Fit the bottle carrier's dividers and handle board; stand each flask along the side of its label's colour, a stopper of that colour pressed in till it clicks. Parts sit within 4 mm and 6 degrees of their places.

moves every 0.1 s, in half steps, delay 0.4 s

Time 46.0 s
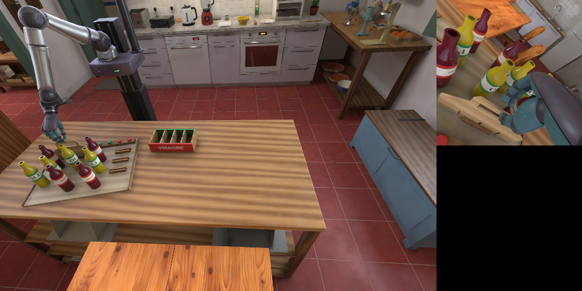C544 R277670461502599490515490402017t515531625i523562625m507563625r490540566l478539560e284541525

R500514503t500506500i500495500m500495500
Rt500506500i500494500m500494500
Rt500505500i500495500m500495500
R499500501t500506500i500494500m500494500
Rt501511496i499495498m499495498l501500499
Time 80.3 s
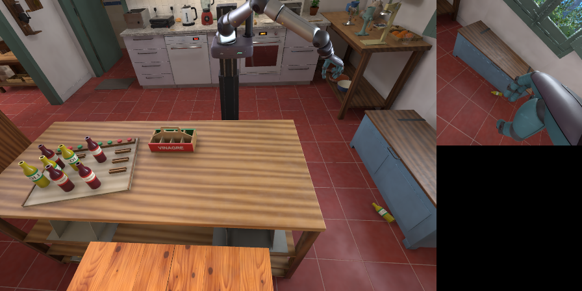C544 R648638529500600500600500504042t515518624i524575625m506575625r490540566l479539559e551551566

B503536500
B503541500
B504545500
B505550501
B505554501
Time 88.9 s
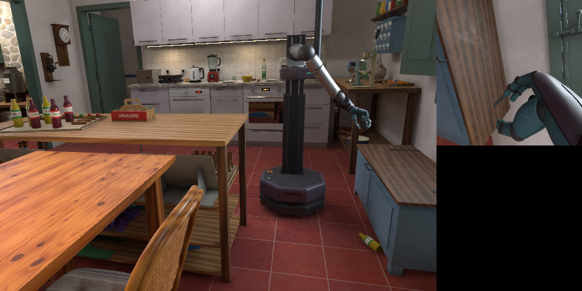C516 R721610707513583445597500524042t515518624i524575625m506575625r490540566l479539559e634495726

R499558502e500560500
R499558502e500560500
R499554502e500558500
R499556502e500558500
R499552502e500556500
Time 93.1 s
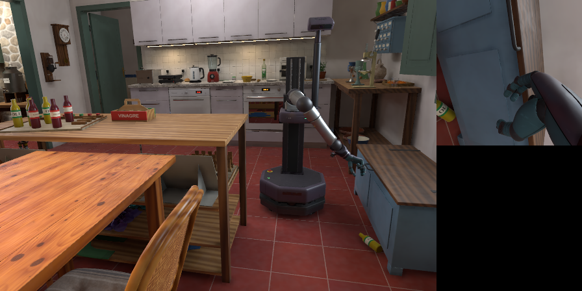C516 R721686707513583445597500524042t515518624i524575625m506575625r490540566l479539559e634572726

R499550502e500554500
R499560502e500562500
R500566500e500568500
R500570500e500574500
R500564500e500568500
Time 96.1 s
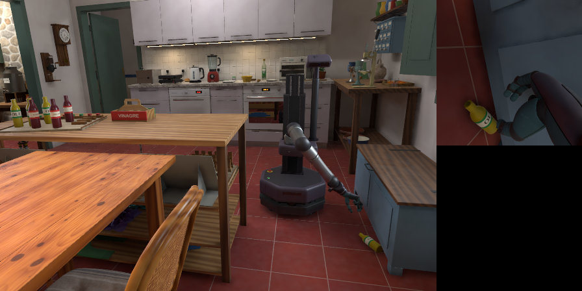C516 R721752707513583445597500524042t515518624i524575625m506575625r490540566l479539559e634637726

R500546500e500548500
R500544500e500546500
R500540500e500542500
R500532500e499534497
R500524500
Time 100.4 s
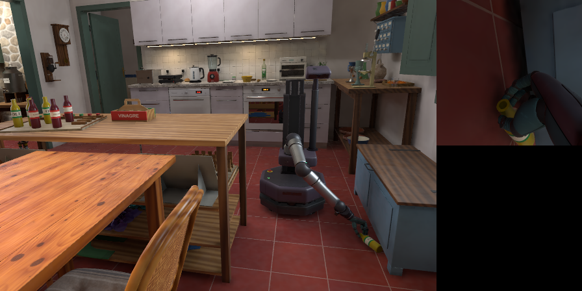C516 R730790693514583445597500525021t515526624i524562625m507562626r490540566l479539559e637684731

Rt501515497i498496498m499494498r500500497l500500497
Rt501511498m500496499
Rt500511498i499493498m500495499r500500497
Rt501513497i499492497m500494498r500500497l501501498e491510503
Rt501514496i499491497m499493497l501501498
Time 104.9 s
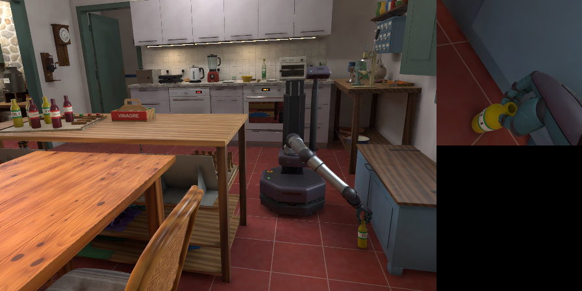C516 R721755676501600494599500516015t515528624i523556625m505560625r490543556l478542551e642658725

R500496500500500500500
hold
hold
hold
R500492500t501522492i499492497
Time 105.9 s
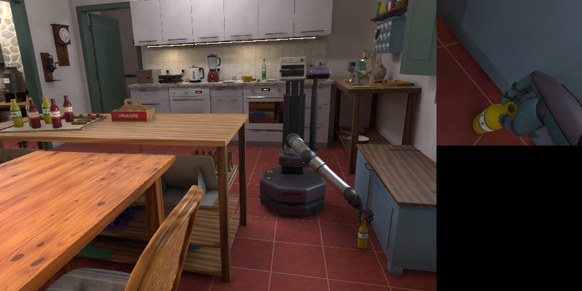C516 R721755673500600500600500509015t515528624i523556625m505560625r490543556l478542551e644659726

R499448502e503454499
R499440502e503444499
R500432500500500500500e503440499
R500426500t500521493e500434500
R500424500e500432500
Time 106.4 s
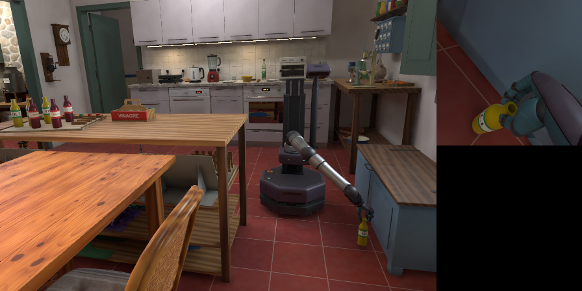C516 R721749673500600500600500509014t515529624i524556625m505560625r490543556l478542551e644653726

R500428500e500436500
R499432502e500438500
R499436502e500440500
R499436502e502442501
R500438500e502442501
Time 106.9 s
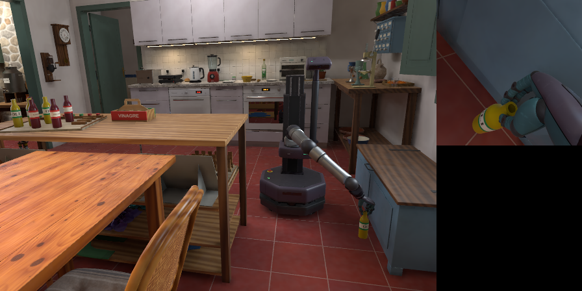C516 R721736673500600500600500509014t514529624i524556625m505560625r490543556l478542551e644641726

R500434500e502440501
R500438500e504440501
R499436502e502442501
R499440502e502446501
R499438502e500444500
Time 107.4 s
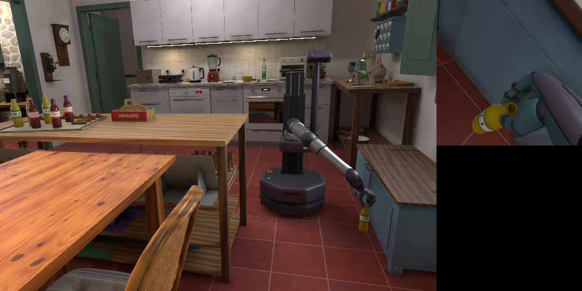C516 R721723673500600500600500509014t514529624i524556625m505560625r490543556l478542551e644628726

R499438502e502442501
R500434500e502440501
R500434500e502440501
R500436500m500487493e503444499
R499438502e503442499
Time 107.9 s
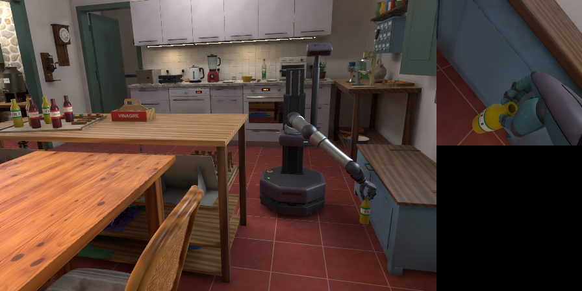C516 R721711673500600500600500509014t514529624i524556625m505560625r490543556l478542551e644616725

R499438502e503442499
R499436502e502440501
R499434502e500442500
R499436502e500442500
R499436502e503442499
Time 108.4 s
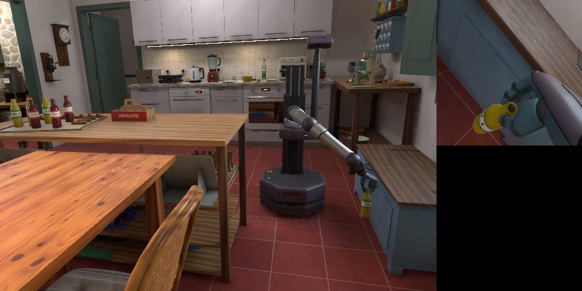C516 R721698673500600500600500509014t514529624i524556625m506560625r490543556l478542551e644603726

R499436502e503442499
R500438500i499493498e504442501
R500436500e503444499
R499438502e503444499
R499438502e502444501
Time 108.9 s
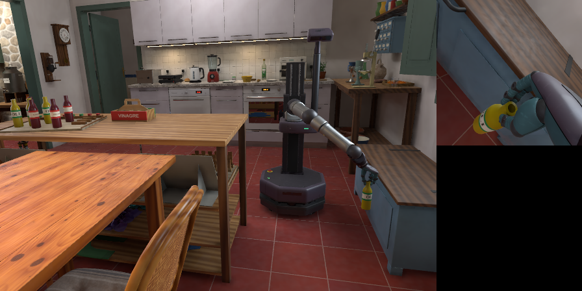C516 R721686673500600500600500509014t514529624i524556625m506560625r490543556l478542551e644591725

R499438502e503444499
R499436502e503442499
R499436502e503442499
R499436502e503442499
R499440502e504446501
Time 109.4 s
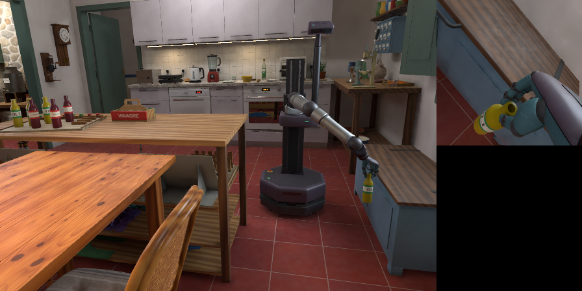C516 R721674673500600500600500509014t514529624i524556625m506560625r490543556l478542551e644578726

R499448502e504450501
R501456503e504458501
R501464503e502468501
R499472502e503478499
R499478502e503484499
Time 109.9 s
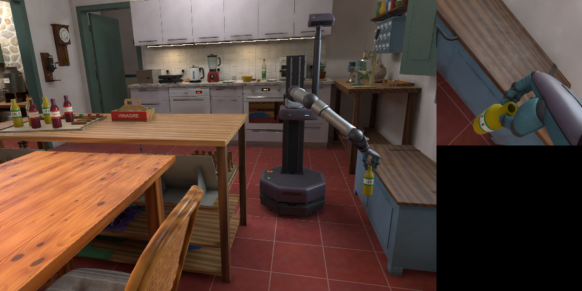C516 R721662673500600500600500509014t514529624i524556625m506560625r490543556l478542551e644566726

hold
hold
hold
hold
hold
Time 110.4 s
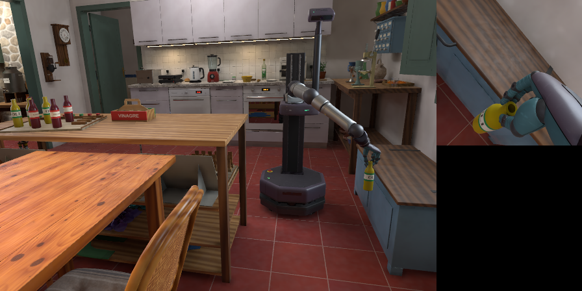C516 R721655673500600500600500509014t514529624i524556625m506560625r490543556l478542551e644560726

R499488502
R499480502e503486499
R499470502e503476499
R499462502e503468499
R499454502e503462499
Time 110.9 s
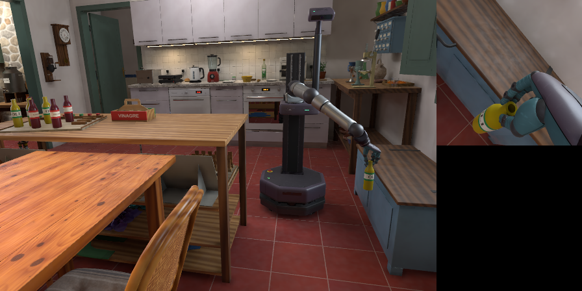C516 R721655673500600500600500509014t514529624i524556625m506560625r490543556l478542551e644559726

R499444502e502452501
R499434502e500442500
R499428502e500436500
R499430502e503436499
R499432502e503438499
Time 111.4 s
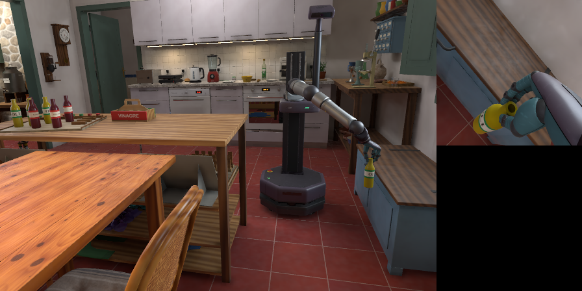C516 R721650673500600500600500509014t514529624i524556625m506560625r490543556l478542551e644554726

R499434502t502521493m499486492e503440499
R499442502e503448499
R499446502e503454499
R499446502e503454499
R499440502e503448499
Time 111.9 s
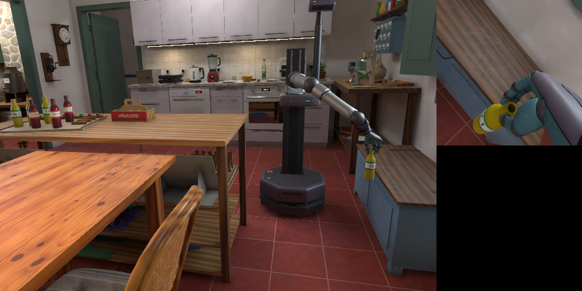C516 R721637673500600500600500509014t514529624i524556625m506560625r490543556l478542551e644541726

R499438502e504442501
R499436502e504440501
R499436502e502440501
R499438502e502446501
R498438503e500446500
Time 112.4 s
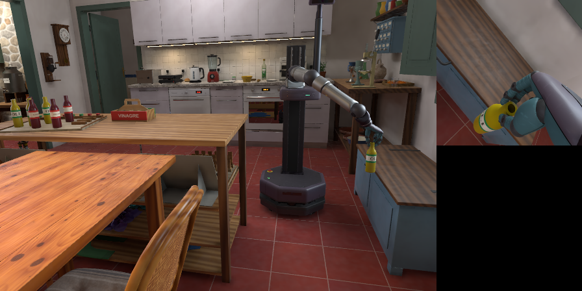C516 R721625673500600500600500509014t515528624i524556625m505560624r490543556l478542551e644530725

R499436502e502444501
R499436502e504440501
R499436502e504440501
R499436502e504440501
R498436503e502442501
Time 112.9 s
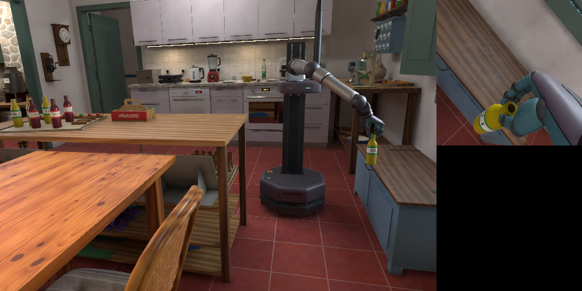C516 R721613673500600500600500509014t515528624i524556625m505560624r490543556l478542551e644518725

R498436503e502444501
R498436503e502442501
R499438502e502444501
R501436503e503444499
R501442503e503450499
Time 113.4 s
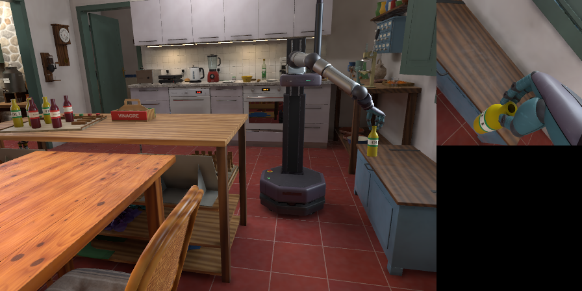C516 R721601673500600500600500509014t515528624i524556625m505560624r490543556l478542551e644505726

R499448502t500521493i498493497m500487493e502454501
R499450502e504456501
R499446502e504452501
R498440503e503446499
R498438503e503444499
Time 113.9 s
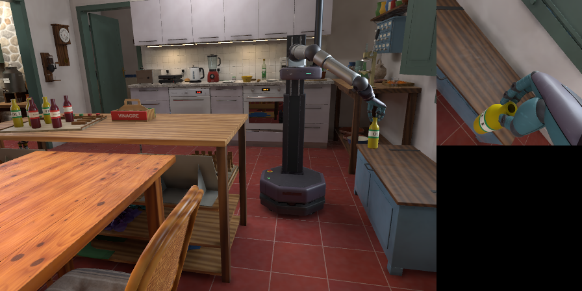C516 R721589673500600500600500509014t515528624i524556625m505560624r490543556l478542551e644493725

R498442503e503448499
R499450502e507456500
R499460502e507466500
R499470502e506472502
R498480503
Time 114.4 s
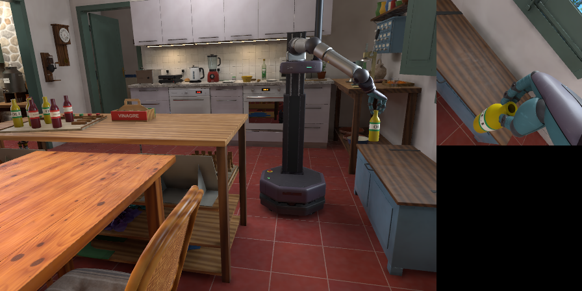C516 R721578673500600500600500509014t515529624i524556625m506560624r490543556l478542551e644483726

hold
hold
hold
hold
R501480506500508500500
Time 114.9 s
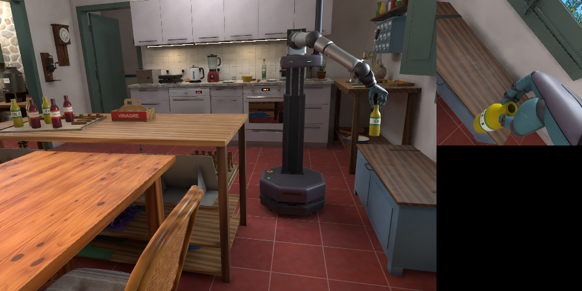C516 R721571673500600500600500509014t515529624i524556625m506560624r490543556l478542551e644475726

R506466509501518498500
R510446514501530498500
R515434517501538498500
R521426519501544498500
R526424522501546498500
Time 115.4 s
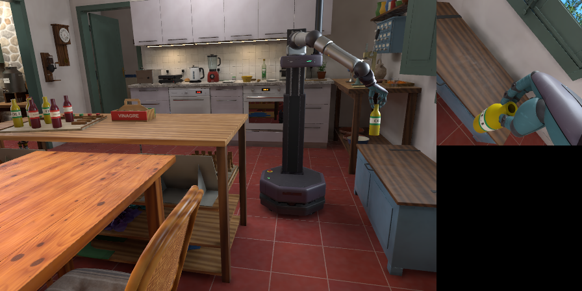C516 R721570673500600500600500508014t515529624i524556625m506560624r490543556l478542551e644474726

R530424523501546498500
R532424524501546498500
R533422522501546498500
R535422523501546498500
R537422525501548498500
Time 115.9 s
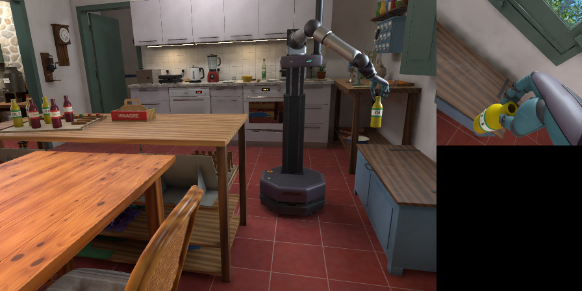C516 R725558676501600501598499482014t515529624i524556625m506560624r490543556l478542551e642457726

R538422526501548498500
R539422524501548498500
R541422525501546498500
R542422523501546498500
R544420525501548498500
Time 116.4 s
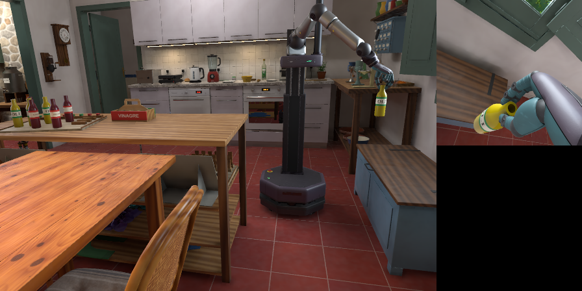C516 R733543681503600502587499450014t515529624i524556625m506560624r490543556l478542551e653435734

R545420526501548498500
R547420524501548498500
R547422524501544498500
R543428522498542499500
R537438520498536499500
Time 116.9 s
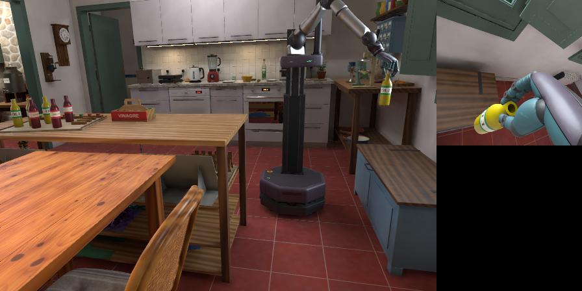C516 R741529685505600502565499424014t515529624i524556625m506560624r490543556l478542551e675418753

R529450517498528499500
R517468511500518500500
hold
hold
hold
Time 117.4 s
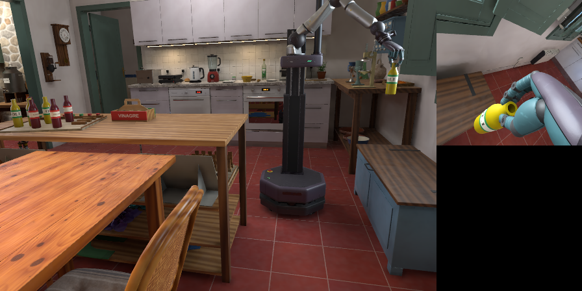C516 R751514690507600501538498407014t515529624i524556625m506560624r490543556l478542551e695413776

R498494503
hold
hold
hold
hold
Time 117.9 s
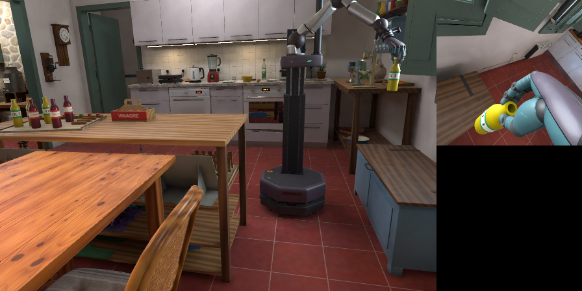C516 R753511691507600501530499405014t515529624i524556625m506560624r490543556l478542551e699414781

R497496505
hold
hold
hold
hold
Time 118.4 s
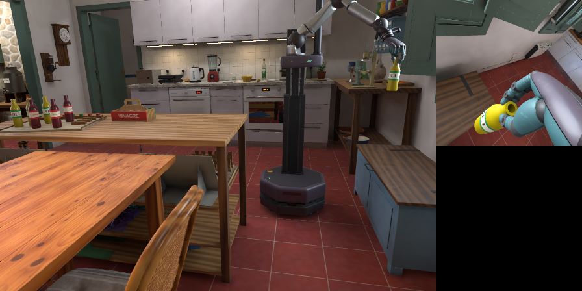C516 R754511691507600501531499405014t515529624i524556625m506560624r490543556l478542551e699414782

B499497500
B498490500
B497481500
B496471500
R493494503 B494462500
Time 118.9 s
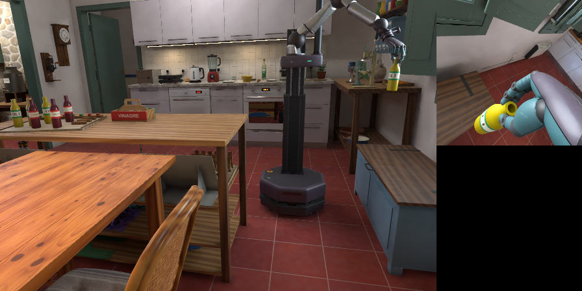C516 R753511691507600501531499405014t515529624i524556625m506560624r490543556l478542551e699414782

B492453500
Ri499494498 B491447500
B491442500
B490438500
B490435500
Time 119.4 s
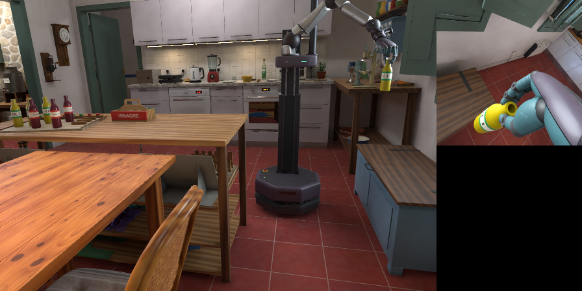C516 R742511696507600501531499405014t515529624i524556625m506560624r490543556l478542551e687413787

B490433500
B489434500
B489436501
B490440501
B491444500
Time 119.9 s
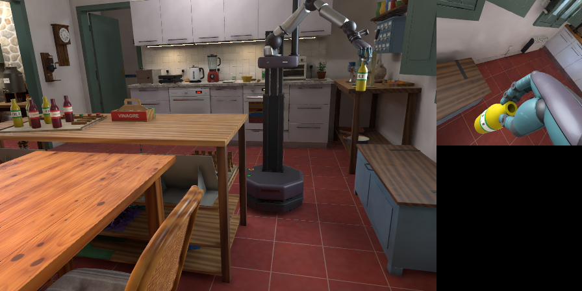C516 R711511708507600501531499405014t515529624i524556625m506560624r490543556l478542551e657414799

B492451500
B494458500
B495466500
B496475500
B497486500
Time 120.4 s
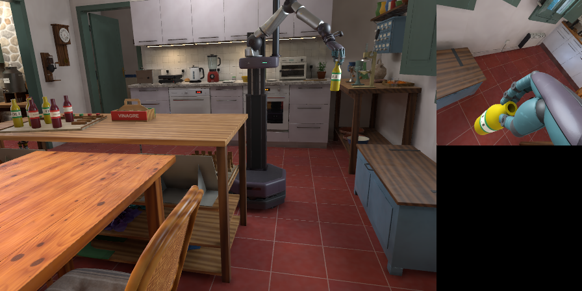C516 R679511722507600501531499405014t515529624i524556625m506560624r490543556l478542551e625414812

B499495500
B500497500
B500493500
B500486500
B500480500
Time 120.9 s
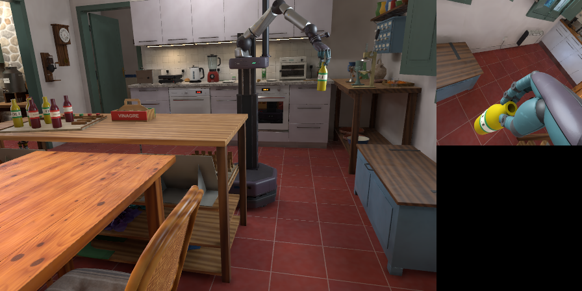C516 R663511728507600501531499405014t515529624i524556625m506560624r490543556l478542551e609414819

B499475500
B499470500
B499465500
B499461500
Rt502521493i498494498m499486492 B499457500
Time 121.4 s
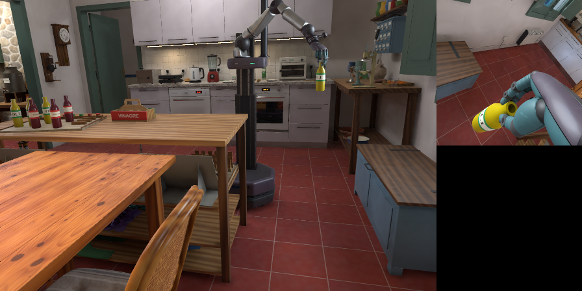C516 R659511730507600501531499405014t515529624i524556625m506560624r490543556l478542551e604414820

B499453501
B499449501
B498445500
B498441500
B499438500
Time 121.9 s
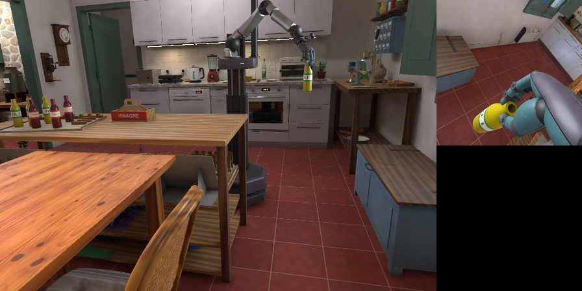C516 R639511735507600501531499405014t515529624i524556625m506560624r490543556l478542551e585414825

B499436500
B498434500
B498431501
B498429501
B498428500
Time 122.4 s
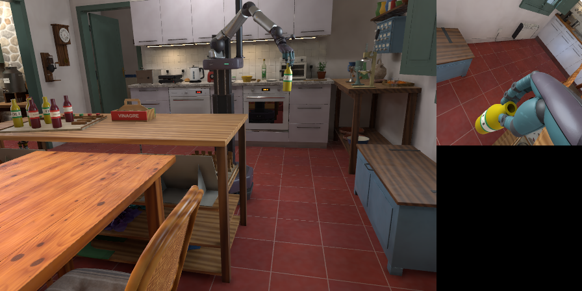C516 R609511743507600501531499405014t516529624i524557625m506560624r490543556l478542551e555414833

B498428500
B498427500
Rt500521493m499487493 B498427500
B498427500
B499427501
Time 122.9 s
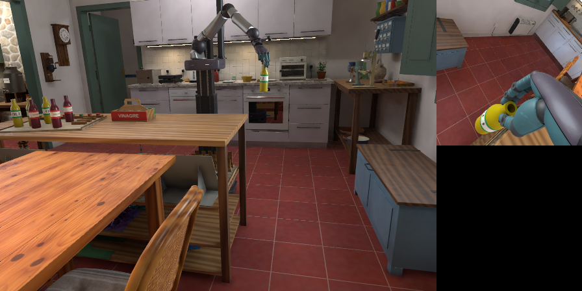C516 R572511752507600501531499405014t516529624i524557625m506560624r490543556l478542551e518414842

B499428501
B498430500
B498433500
B498435500
B499437501
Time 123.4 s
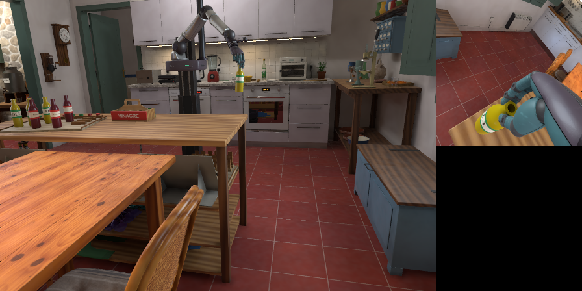C516 R534511762507600501531499405014t515529624i524557625m505560624r490543556l478542551e479414852

B499439501
Rt499521493 B499443500
B498447500
B498451500
B499454500
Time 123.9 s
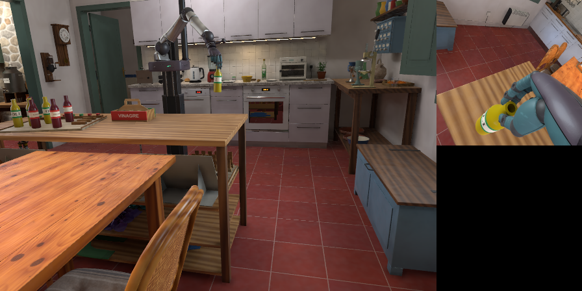C516 R498511772507600501531499405014t515529624i524557625m505560624r490543556l478542551e443414862

B499459500
B499463500
B499468500
B499473501
B500479501
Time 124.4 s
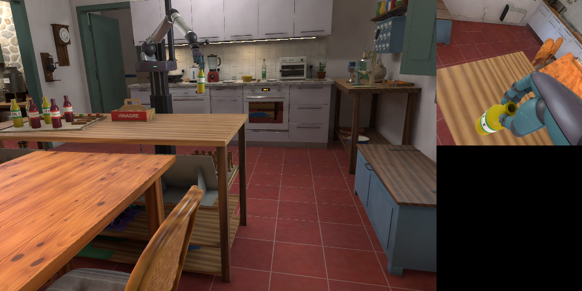C516 R470511779507600501531499405014t514529624i524557625m505560624r490543556l478542551e415414869

B500484500
B500489500
B500494500
B501496500
B504491500
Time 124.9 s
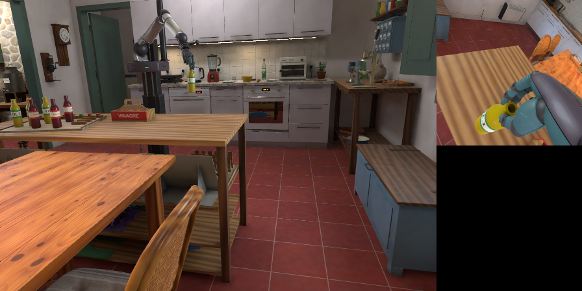C516 R454511783507600501531499405014t514529624i524557625m505560624r490543556l478542551e399414873

B510481500
B515470500
B520461499
B523454499
B526449500
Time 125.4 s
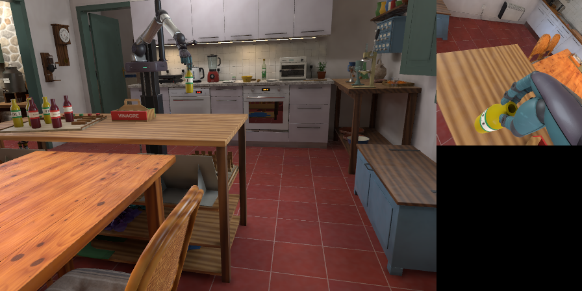C516 R450511784507600501531499405014t514529624i524557625m505560624r490543556l478542551e394414873

B528445500
B529442500
B529442500
B529444499
B527447499
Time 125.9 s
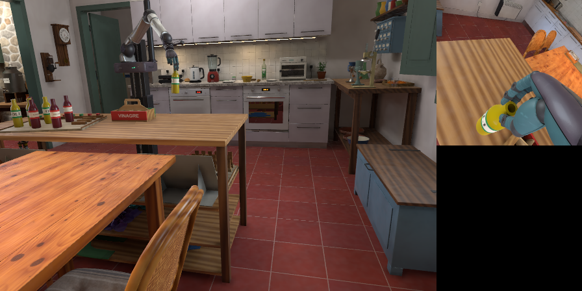C516 R425511777507600501531499405014t514529624i524557625m505560624r490543556l478542551e370414867

B524452500
B521458500
B517466500
B513475500
B508485500
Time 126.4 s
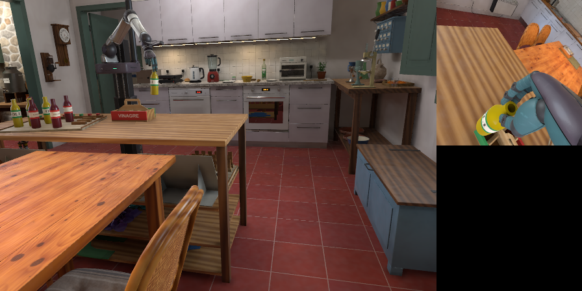C516 R391511768507600501531499405014t514529624i524557625m505560624r490543556l478542551e336414858

hold
Rt499521493i498493497
hold
hold
hold
